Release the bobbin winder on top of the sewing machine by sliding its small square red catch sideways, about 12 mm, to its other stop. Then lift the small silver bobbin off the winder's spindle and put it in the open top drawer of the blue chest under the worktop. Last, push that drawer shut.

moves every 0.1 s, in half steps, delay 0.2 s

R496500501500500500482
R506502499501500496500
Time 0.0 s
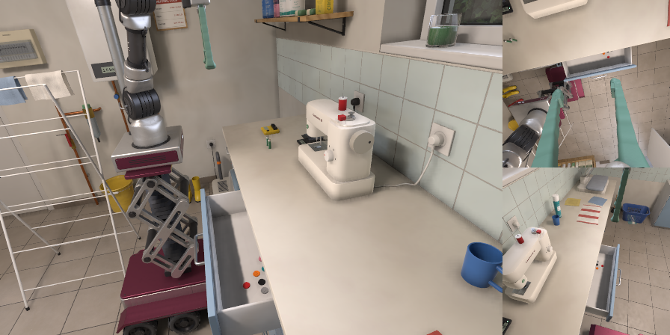C527 R468526456500600499519499402096e402475513

R524508501502500492471
R546516504503500488500
R566520506504498482479
R582524510505498479500
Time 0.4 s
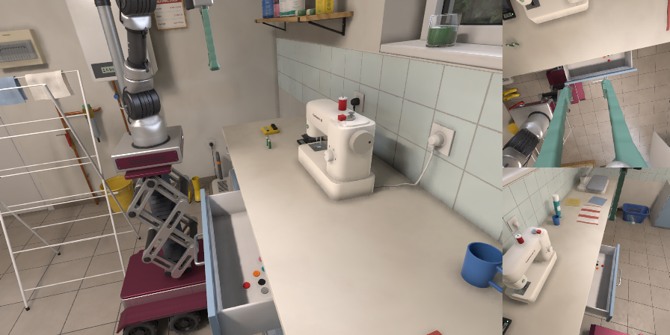C527 R472528457504600500519499402061e402476513

R590528510506500475500
R596528509504500472500
R596528509504498472500
R596526511506498473500
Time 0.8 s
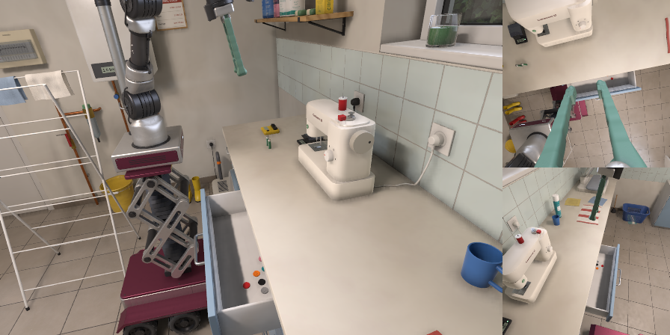C527 R491533459520598504519500402043e407478510

R596528511506500473500
R596528509504500472500
R596526511504500472500
R596528511506500473500
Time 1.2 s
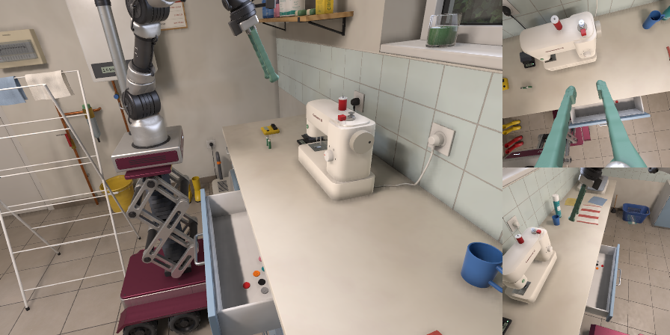C527 R513540462538592508520500402043e413483506

R594532509506498473500
R590538510504498474500
R586544511503500476500
R575546512504500480500
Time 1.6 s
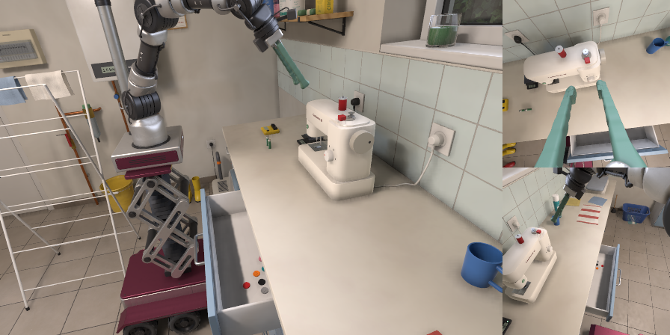C527 R535547464554583512522500402043e420489501

R559546511503500484500
R541538507
R523528505499500494500
R510516502
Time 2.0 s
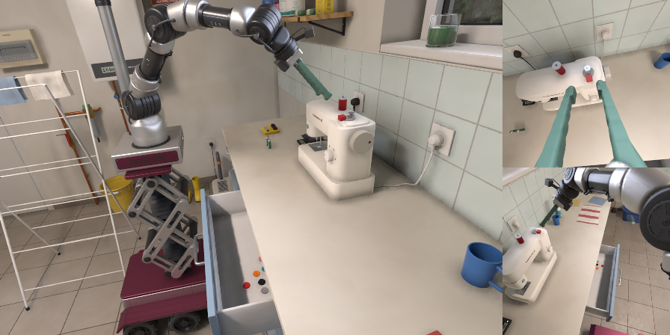C527 R551557467563576515522501402043e427496497

R500504500
hold
hold
hold
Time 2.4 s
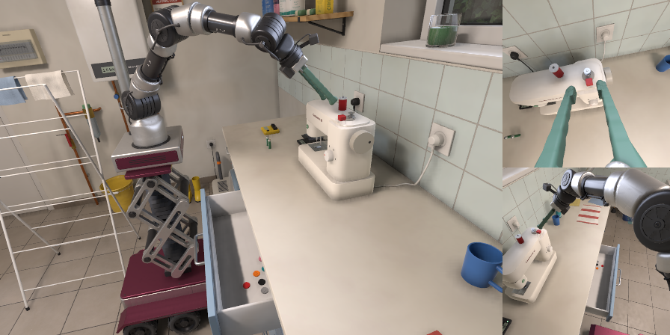C527 R554560467565575514522500402043e430499496

hold
hold
R490498498
hold
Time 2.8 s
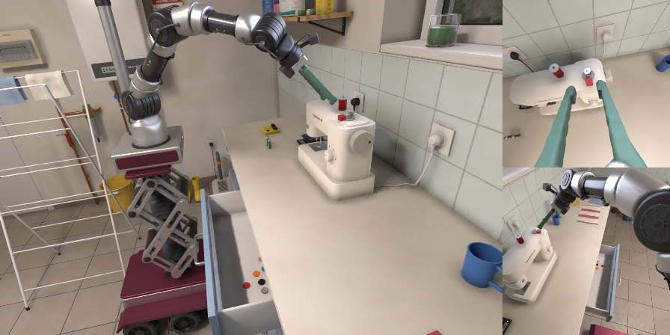C527 R554560467565575514522500402043e430499496

hold
hold
R506510501500500498500
R518522504
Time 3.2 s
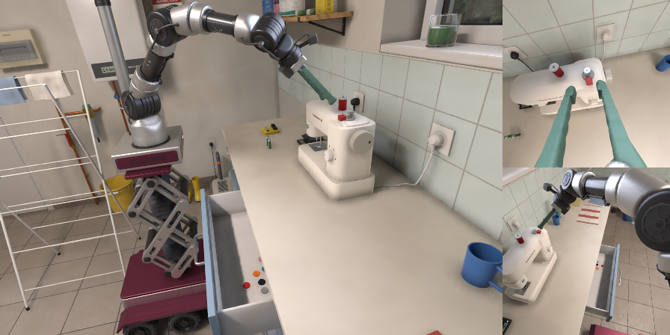C527 R554560467565575514522500402043e429498496

R530532505
R536538506
R531538507
R527534506
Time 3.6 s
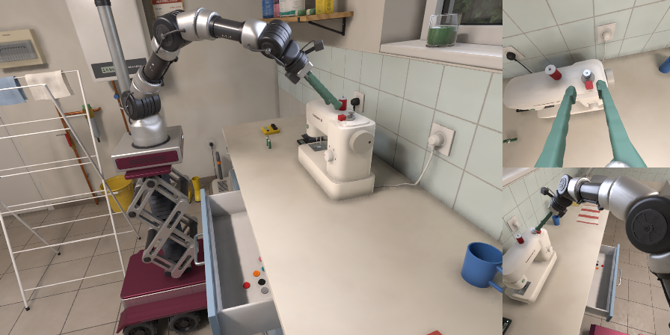C527 R559565468565574515522500403043e433502495

R521528505
R515524505
R506514510
R497506514
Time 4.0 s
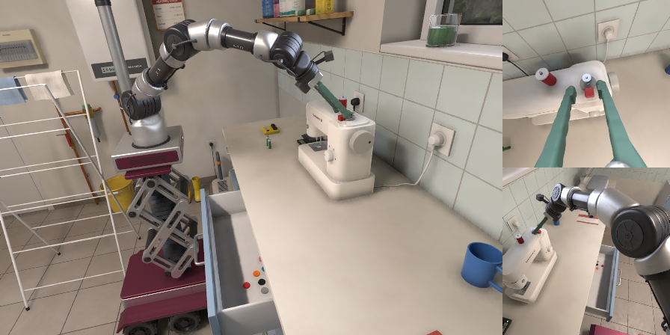C527 R566573469565574515522500403043e440510495

R492500517
R492498517
R492498517
R492498517
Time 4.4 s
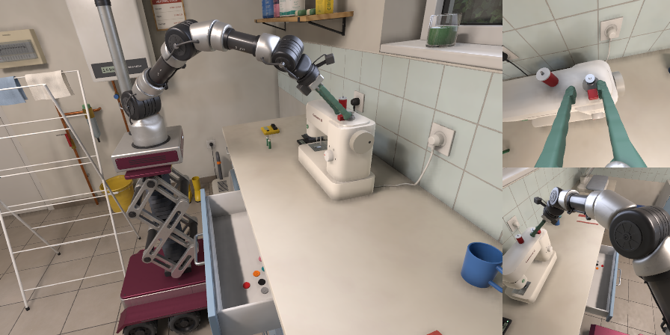C527 R567574472565574514522500402043e441510496

R492498510502500500500
hold
hold
R503498497
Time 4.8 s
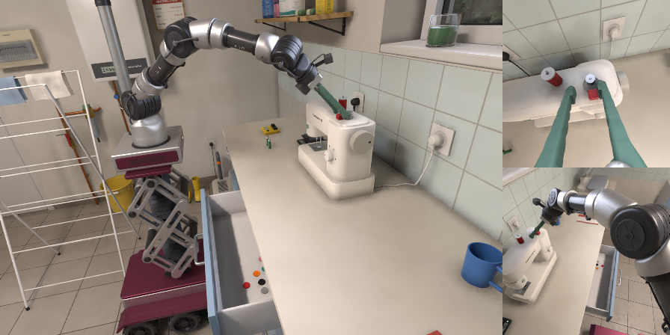C527 R567574474565574514522500402044e440508497

R512496490
R519498490
R518500494
R515498499
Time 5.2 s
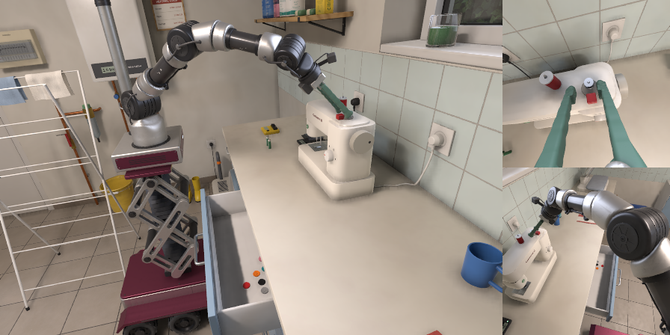C527 R569574473565575515522500402043e442510497

R510498502
R503500503
hold
hold
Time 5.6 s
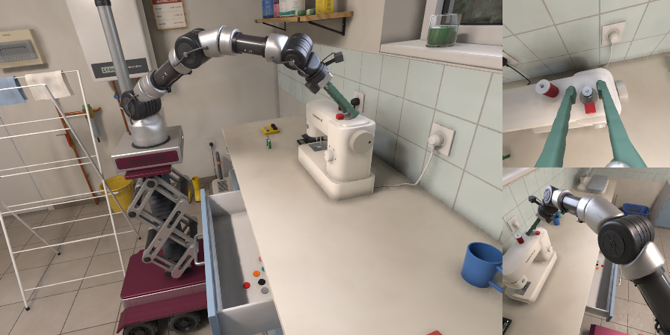C527 R574574473565575515522500402043e447516497

R490500500500500498460
R492500500500500498460
R492498498500500500460
hold
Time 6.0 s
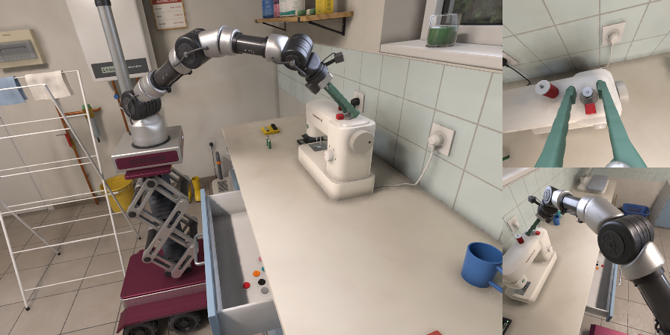C527 R574574473565574515522500402043e447516497

hold
R492500500500500498463
hold
hold
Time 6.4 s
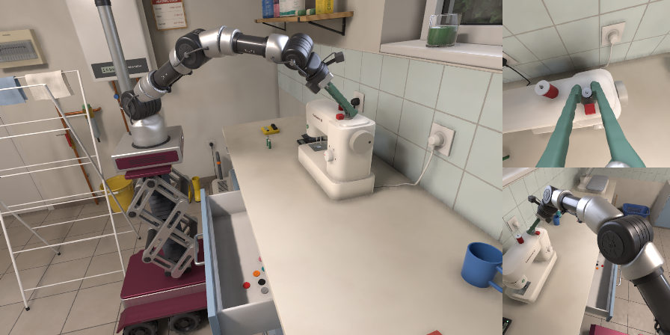C527 R574574473565574515522500402018e447516497

hold
hold
R490484500
R490466500
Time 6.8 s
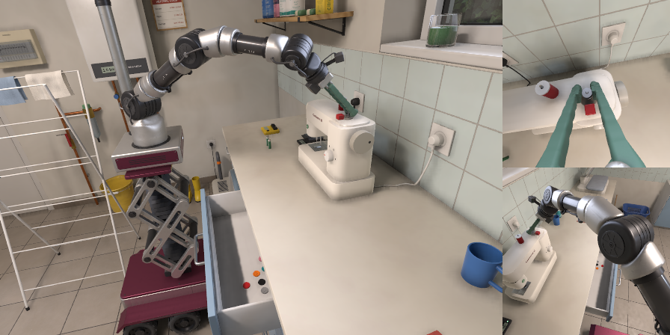C527 R574574473566574515522500403017e447516497

R488450499
R478448499500500500500
R450470495499500506500
R422500491498502510500
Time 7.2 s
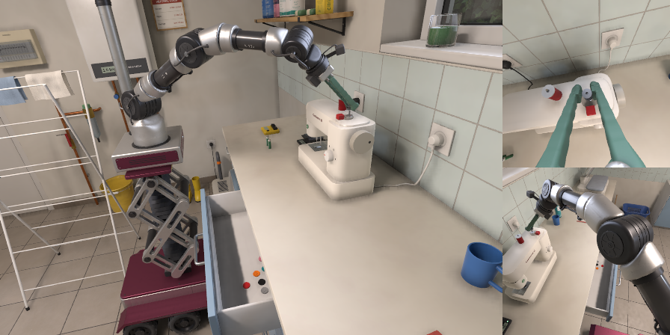C527 R574567473565574515522500402017e447516498

R402518489499502512500
R394526487499500514500
R393532485497498516500
R393532485497498516500
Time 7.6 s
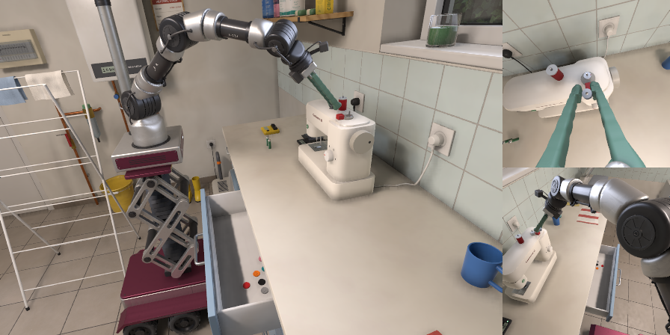C527 R557567471560579513521500402017e437504499

R390528486499500516500
R390528486499500516500
R391530484499500516500
R393530485499500516500
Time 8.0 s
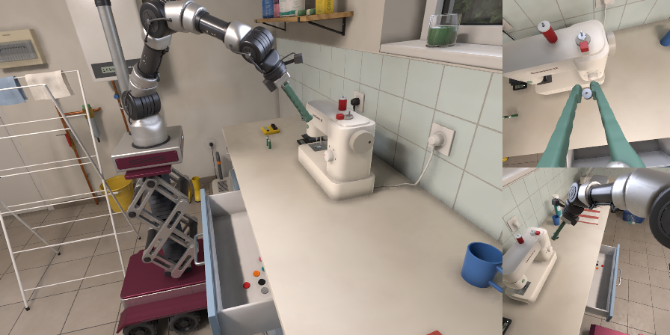C527 R531575467551586511521500402017e421490500

R395530485497500516500
R395532485497500516500
R396536487499500516500
R395542485499500516500
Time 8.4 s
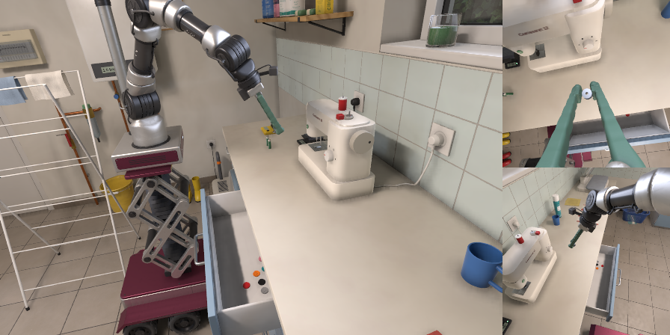C527 R512581464542590508521499402017e414485501

R399548486498500518500
R403556487498500518500
R410564488497500516500
R417572488497500516500
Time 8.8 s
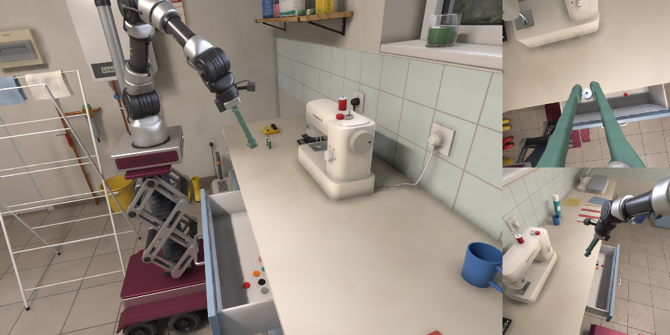C527 R490591461531595507520500402017e408482502

R424580489497500516500
R437588490497500516500
R448596493497500516500
R458598495497500514500
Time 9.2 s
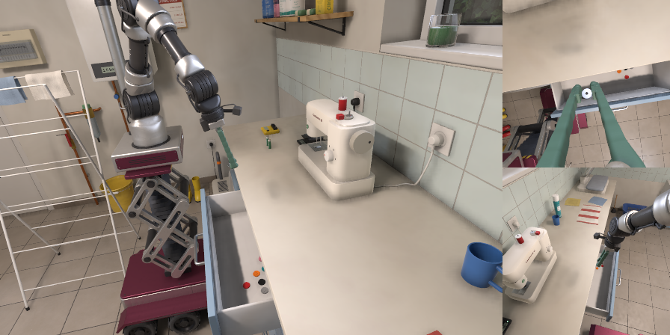C527 R473608459521598504520500402017e407483499

R470600497497500512500
R478604497497500512500
R486606497498500510500
R494606499496500507500
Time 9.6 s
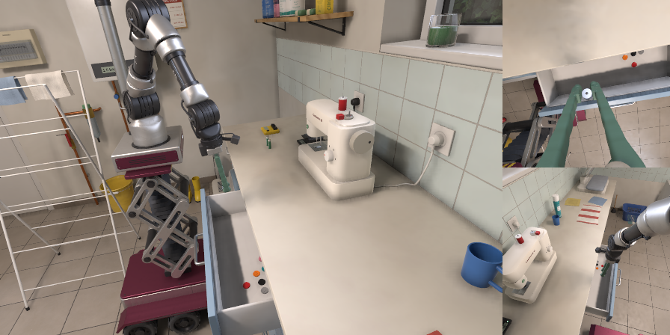C527 R465630458510599503520501402017e416492492

R496606501
R498604502
R498604500500500500500
R498602500
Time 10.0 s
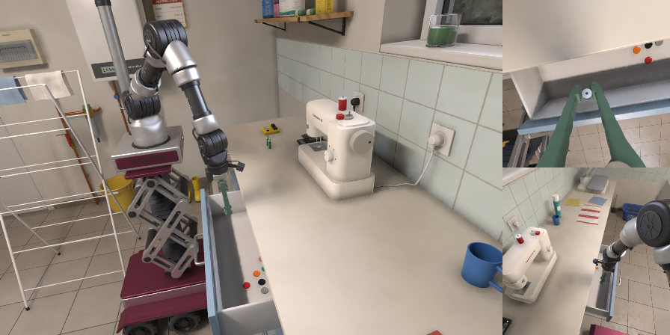C527 R465654458505600501520500402017e428507484

R498594500
R496580499
R496556499
R498536500
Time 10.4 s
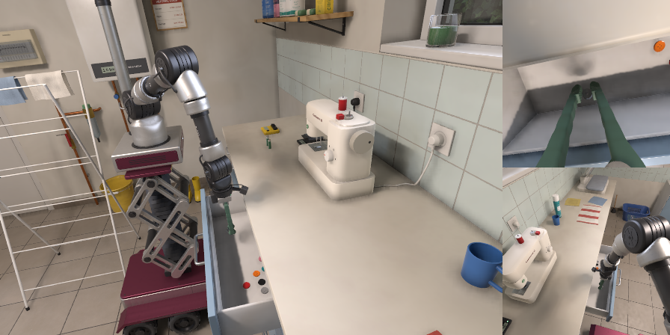C527 R465678458505600502521501402017e435529474

R498514502
R496504501
hold
hold
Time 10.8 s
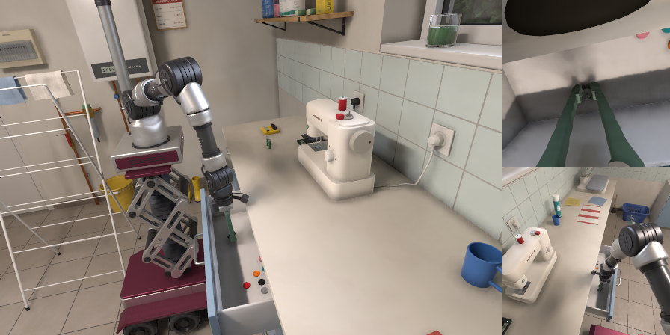C527 R465683458505600501520500402017e437533473

R498498500
hold
R500498500
R500498500
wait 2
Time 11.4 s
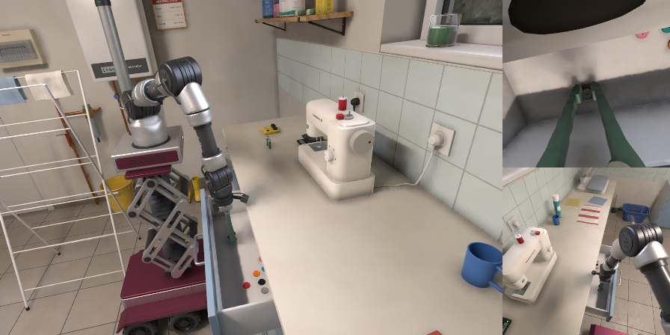C527 R465683458505600501520500402017e437533473

hold
R498502500
R498508500
R498510500
R496510499
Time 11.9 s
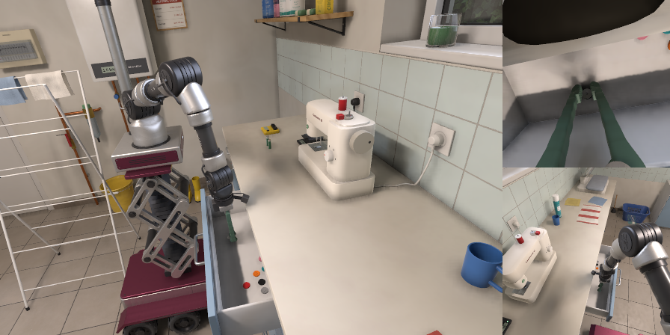C527 R465684458505600501520500402017e437534473

R496508499
R496508499
R498510500
R498498502
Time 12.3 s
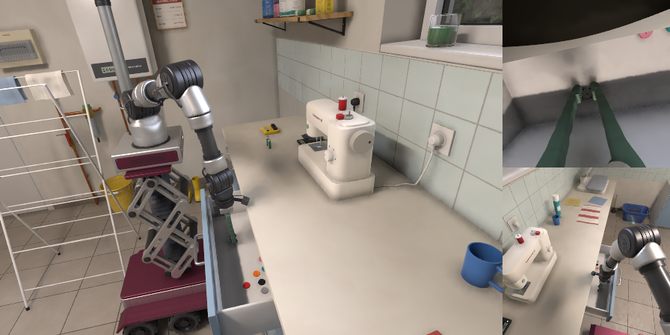C527 R465686458505600501520500402017e437536472

hold
hold
hold
hold
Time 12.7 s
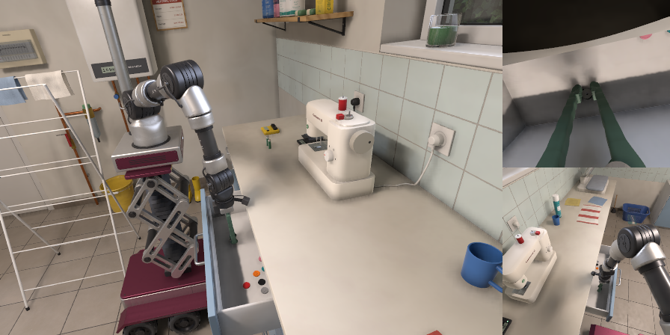C527 R465686458505600501520500402017e437536473

hold
R496498499500500500515
hold
hold
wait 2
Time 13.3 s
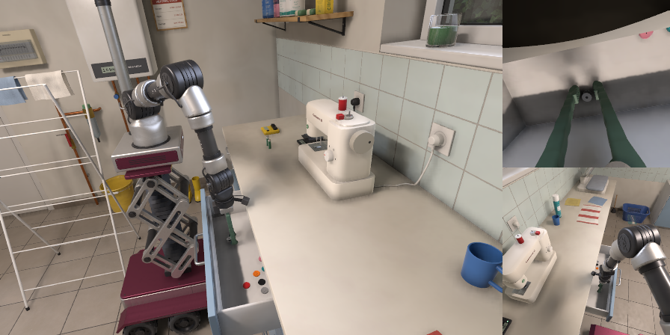C527 R465686458505600501520500402032e437536473

hold
R498480500
R498458500
R498432500
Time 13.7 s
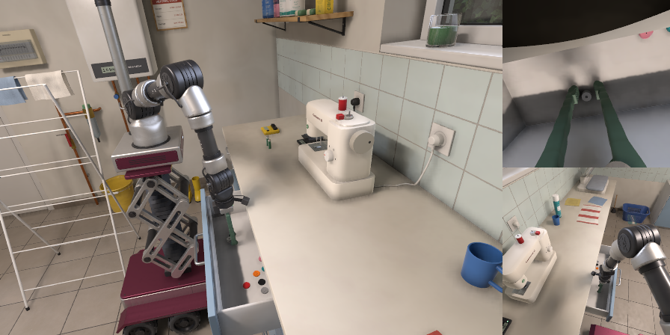C527 R465685458505600501520500402032e437536473

R496414499
R496400499500500502500
R494394499
R480396500500500502500
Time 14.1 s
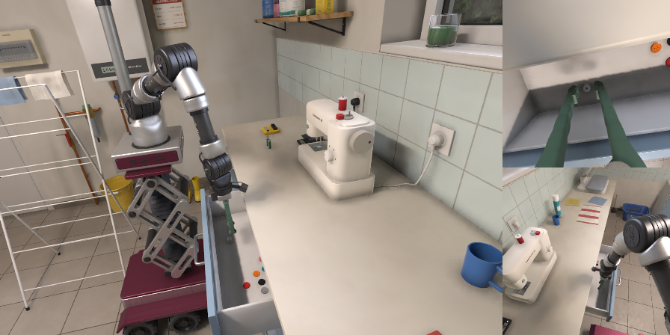C527 R465666458505600501520500402032e433519478

R457408499501500504500
R429440497501500504500
R405472495
R390492496501500504500
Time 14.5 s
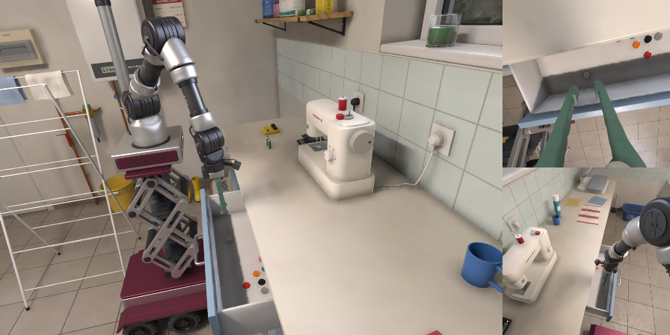C527 R459648458503600500520499402032e426505485

R392506497
R413534497
R437562498500500502500
R466580499
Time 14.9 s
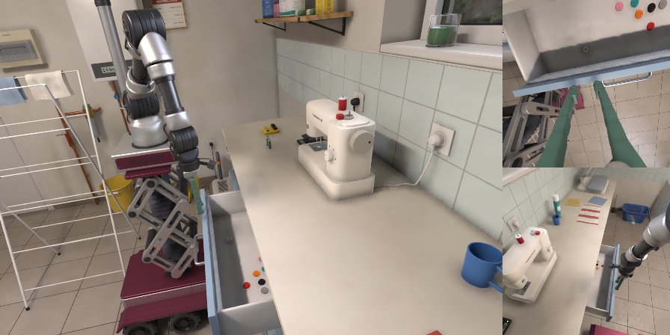C527 R435649457501600500520500402032e413501479

R490582500
R502584500
R510576500
R525546506501500496500
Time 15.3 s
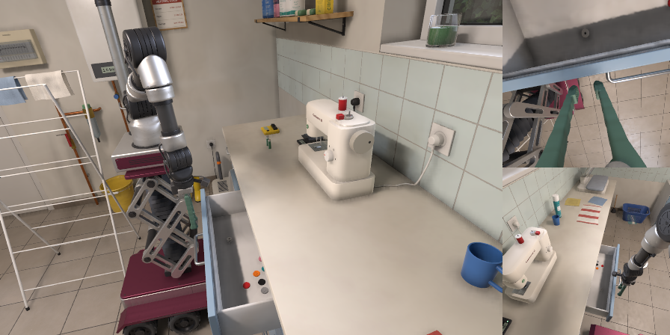C527 R431665457501600500520500402032e415511471

R539522509502500492500
R551504509501500484500
R565500512503500478500
R575496514504500474500
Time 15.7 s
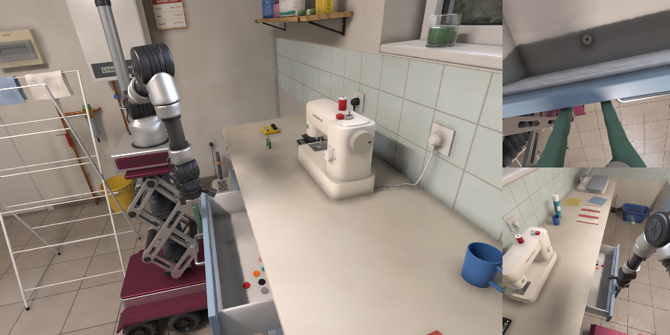C527 R437674458504600501520500402032e420522466

R579496515504498472500
R577494515506498473500
R577494515506498473500
R577494515504498472500
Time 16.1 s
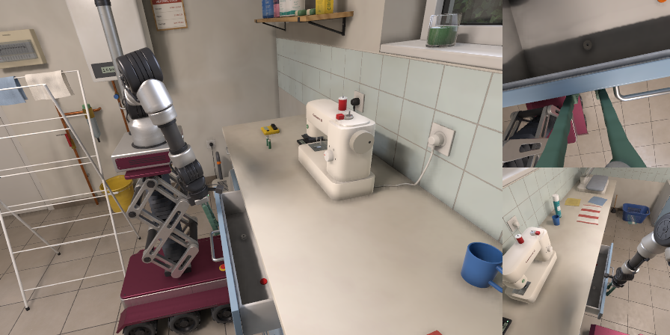C527 R452675461522597504520500402032e412525460

R579492515504498472500
R577492515506498473500
R575492514506500473500
R567492513503500476500
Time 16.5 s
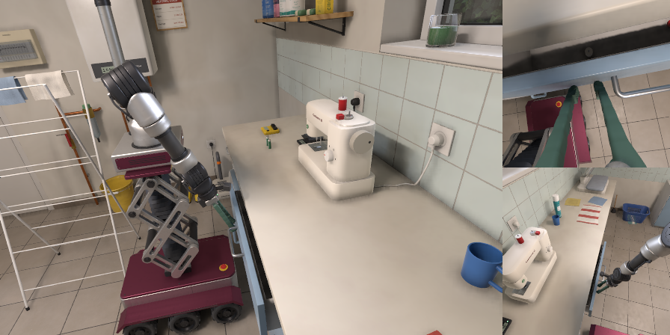C527 R468674465540591508520500402032e403533453

R561492513502498480500
R549494511501498486500
R539494509500498490500e529532500
R523494505501498494500e526524502
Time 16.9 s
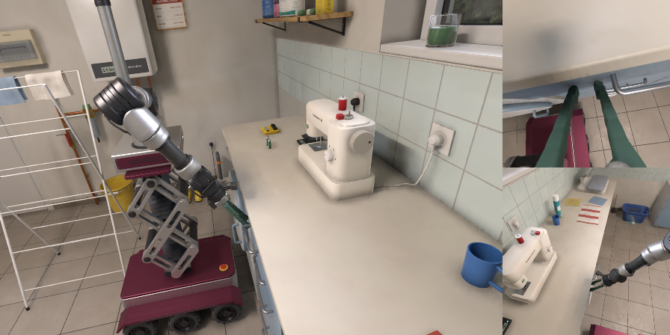C527 R481674467553584511519500402032e397543448

Re533508507
R498498500500500498500
hold
hold
